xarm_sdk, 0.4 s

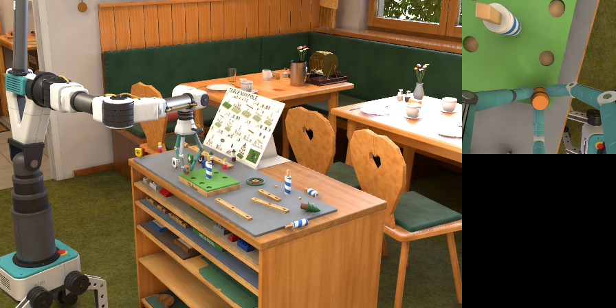R 404 -526 823, 0 0 -100, -85 52 0, 20, tips 0 -15 199, 15 8 199, -15 8 199. Base. Camera -1051 -2169 1628, 68 66 -32, 69 -72 0
arm.set_servo_cartesian([403.9, -525.9, 823.1, -179.9, -0.1, -121.3])
arm.set_gripper_position(96)
arm.move_thumb(0.0, -14.9, 199.0)
arm.move_index(14.7, 8.4, 199.0)
arm.move_middle(-14.7, 8.4, 199.1)
base.move(0.0, 0.0, 0.0)

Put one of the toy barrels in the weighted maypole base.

arm.set_servo_cartesian([403.3, -525.6, 819.4, -179.9, -0.1, -121.3])
arm.set_gripper_position(23)
arm.move_thumb(0.0, -3.6, 195.4)
arm.move_index(-0.5, -0.3, 193.3)
arm.move_middle(0.7, -0.3, 193.4)
